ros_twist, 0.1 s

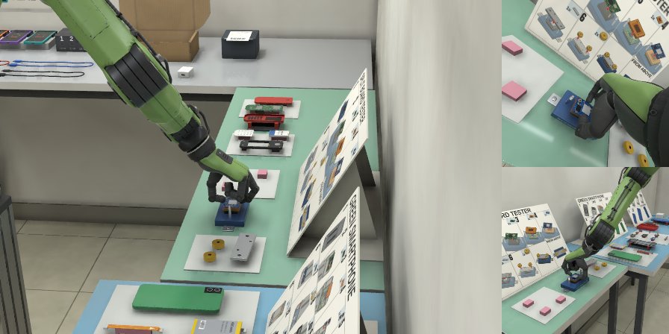R 190 -516 27, -3 0 -100, 10 -100 0, 17, tips 18 24 107, 18 68 108, 6 44 67, -10 41 60. Base. Camera -1395 -900 869, 89 19 -42, 20 -98 -2

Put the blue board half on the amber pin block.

twist: {linear: {x: 0.000, y: 0.000, z: 0.000}, angular: {x: 0.00, y: 0.00, z: 0.00}}
gripper: {position: 0.014}
thumb: {thumb_x: 0.000, thumb_y: 0.000, thumb_z: 0.000}
index: {index_x: 0.000, index_y: 0.000, index_z: 0.000}
middle: {middle_x: 0.000, middle_y: 0.000, middle_z: 0.000}
ring: {ring_x: 0.000, ring_y: 0.000, ring_z: 0.000}
cmd_vel: {linear: {x: 0.000, y: 0.000}, angular: {z: 0.00}}
